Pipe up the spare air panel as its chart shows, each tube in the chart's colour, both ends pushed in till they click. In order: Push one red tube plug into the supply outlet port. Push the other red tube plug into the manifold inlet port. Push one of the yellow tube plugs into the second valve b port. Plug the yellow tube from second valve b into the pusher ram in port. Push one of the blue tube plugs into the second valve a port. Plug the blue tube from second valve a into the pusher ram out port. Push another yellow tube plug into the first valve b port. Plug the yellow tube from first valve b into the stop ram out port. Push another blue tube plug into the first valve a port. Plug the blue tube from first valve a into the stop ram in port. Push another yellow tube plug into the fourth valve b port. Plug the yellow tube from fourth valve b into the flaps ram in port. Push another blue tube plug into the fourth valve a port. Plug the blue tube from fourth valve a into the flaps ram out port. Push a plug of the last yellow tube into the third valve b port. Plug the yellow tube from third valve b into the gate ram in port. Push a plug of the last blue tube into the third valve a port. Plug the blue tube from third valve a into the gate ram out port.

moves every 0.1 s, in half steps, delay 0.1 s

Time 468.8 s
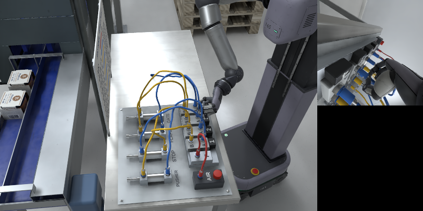C547 R532702433408537490513505401000t514529589i517547592m506537554r492535548e543629504

Ri500490494
Rr500501499
hold
hold
hold
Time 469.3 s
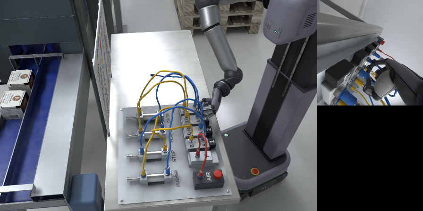C547 R532703432408537490512505401001t512529589i523547593m506538552r492536547e543630504

R506506506
R504500505
R505494503503500499500
R505492503
hold
hold
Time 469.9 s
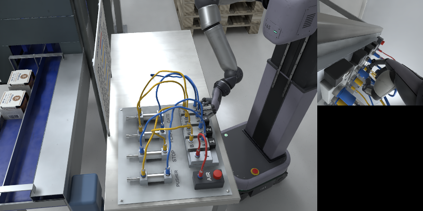C547 R532703432408538491512505401001t514529590i523547594m506538552r492536547e543629504

R504496505
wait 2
R504498505
R504500505t501505498i493494495m500499502r500500502
R504502505t500498501i492502497m500499505r500498505
Rt500493501i493509498m500498507r500498507
R503502502t500492501i497510499m500500505r500499505
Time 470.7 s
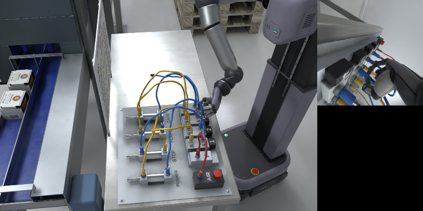C547 R532703433408537491512506401003t514528590i517549592m506537556r492535550e543629504

R507500500i497509499m499500505r500500504
R525494501i499503500r500500502
R545486498m500500503e506500490
R557476484
R556464467
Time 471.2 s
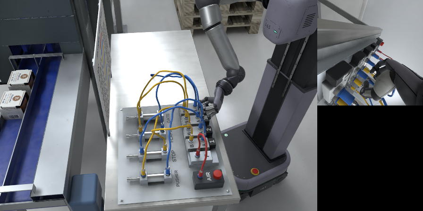C547 R536702433408538491512506401014t514521591i514558592m505537562r492534555e544629503

R542454450497504494500
R527442444496510486500
R514430467493514480500e503468502
R506420501492516477500e488460530
R501412547488520472500e469452565
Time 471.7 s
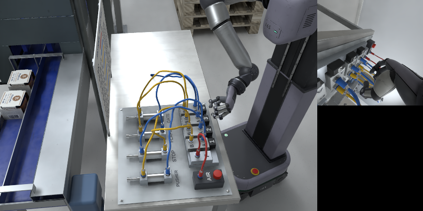C547 R543692425410544495508503400014t514521591i514558592m505537563r492534555e546624501

R496406583487524467500e463442592
R489412611484528463500e460444618
R481426625485528462500e460456638
R468456632485528462500e464480650
R455486631487528463500e472498657
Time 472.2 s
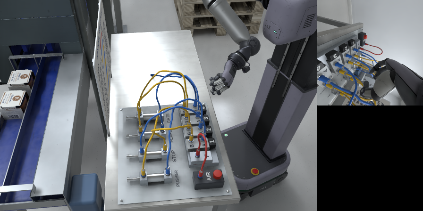C547 R541676443423564504490494401014t514521591i514558592m505537563r492534555e538614524

R441520623487528463500e482520656
R429544616485530462500e493536653
R421560609485530462500e504546645
R414566605485530462500e515548638
R409566602485530462500e526544632
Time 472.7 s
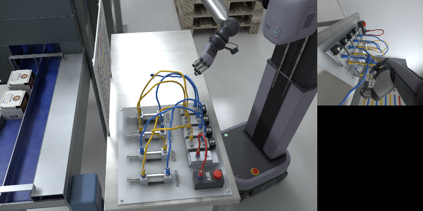C547 R529682467444583509469490405014t514521591i514558592m505537563r492534555e536620554

R405564602485528462500
R403560601485528462500
R398556601485528462500
R396552597485530462500e532518565
R395552594485528462500e524514546
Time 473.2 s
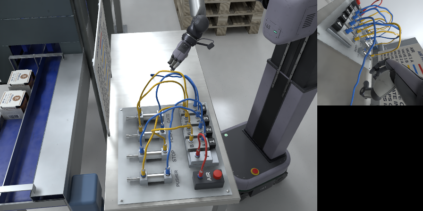C547 R510695488471595509448492415014t514521591i514558592m505537563r492534555e543626574

R404554588486528464500e515514527
R415558576487524467500
R439560555489520475500
R462560534491514483500
R481544517496508491500
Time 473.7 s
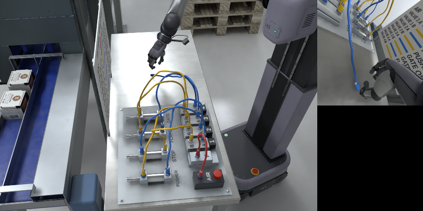C547 R493707503495600503434499425014t514521591i514558592m505537563r492534555e543629576

hold
hold
hold
hold
R504512498501502503500t500501500i500499500
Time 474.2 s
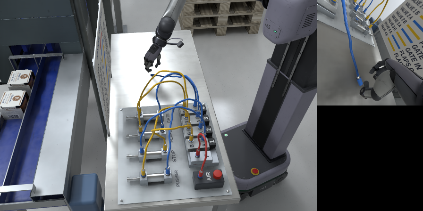C547 R491711504498600502432500427014t514521591i514558592m505537563r492534555e543630575

R502526497502506504500t501504499i501497499m500500499r500500499
R502540497502508504500t500501500i500499500m499500500r500499500
R501546498502506504500t500503499i500497499m500500499r500500499
R500544500t500499500i499500500m500500501r500500501
R502536501502502501500t500502499i500497499m500500499r500501500
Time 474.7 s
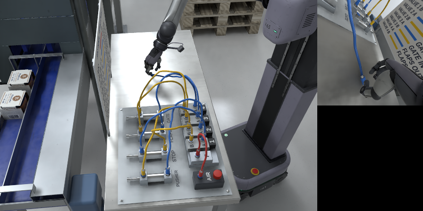C547 R491718504496600504429500429010t514524590i514555591m505537562r492534555e542633573

R503522499t500499500i500500501m500500501r500500501
hold
hold
Ri500501500
hold
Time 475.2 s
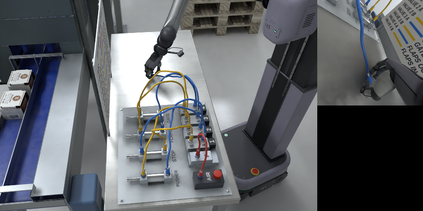C547 R491722504496600504429500430011t514523590i515556592m505537563r492534556e541635572

hold
Rt501504501i501495500
hold
Rt500504500i500495500
Ri500495500
Rt500502500i500495500
Rt500498499i500499499
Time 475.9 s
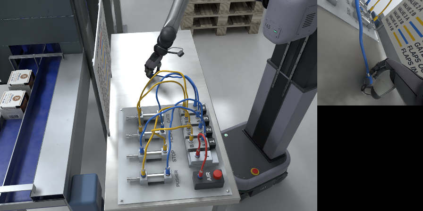C547 R491722504496600504429500430004t514527591i515549593m505537563r492534556e541635572

Rt501503497i501495496m500500498r500500499
Rt501509494i502491493m500500497r500500497
Rt502513494i503488493
Rt501512495i502489494m500500497
Rt501513495i502488494m500500497r500500498
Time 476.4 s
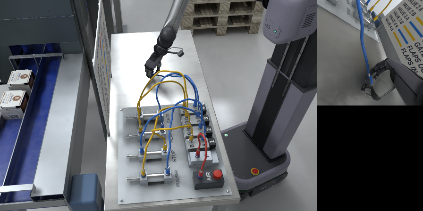C547 R491722504496600504429500430002t515528589i515548591m505537560r492534553e541635572

Rt501513494i502487493r500500498
Ri501487492m500500497r500500498
Rr500500498
hold
Rt503513494m500500498r500500498
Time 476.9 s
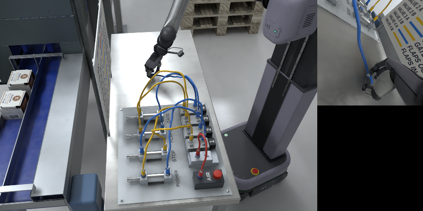C547 R491722504496600504429500430001t514528589i516548591m505537556r492534550e541635572

hold
R501496498
R501482498m500501498r500501499
R502464492496500500500
R506452478484504496500e507490516
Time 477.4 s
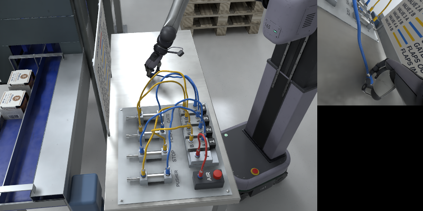C547 R491720504496600504429500430002t514528590i515548591m505538553r492535548e541634572

R510448459474506490500r500501499
R513456441465508485500
R514464427459510483500
R515472418457512482500
R515476414458512481500
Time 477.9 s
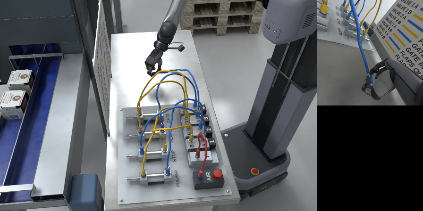C547 R494712492505598481425491435002t514528590i515548591m505538553r492536547e541634572

R515474414458514481500
R512470415457514478500
R510464418457516478500
R506458421457516478500
R508458422460516477500
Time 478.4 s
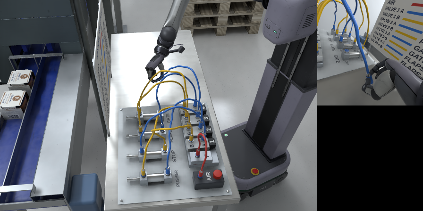C547 R496705475516587453417486446002t514528590i515548591m505538553r492536547e539638568

R508460422462518478500
R507472419463518476500
R508484414464518475500
R506494409463516472500
R506500405463512472500
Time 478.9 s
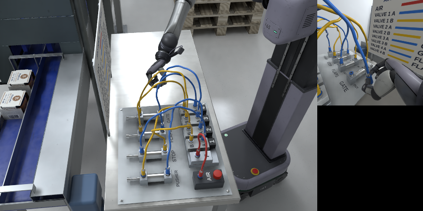C547 R498699457523568430409490460002t514528590i515548591m505538553r492536547e538649561

R506504405465508473500
R507508407470504476500
R507516423480502482500
R507524444
R505520468
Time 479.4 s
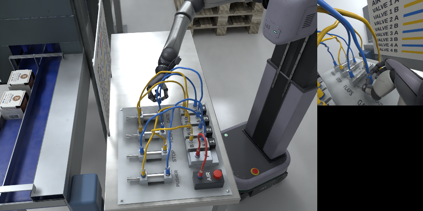C547 R499701440530550419407497464002t514528590i515548591m505538553r492536547e537656548

hold
hold
hold
hold
hold
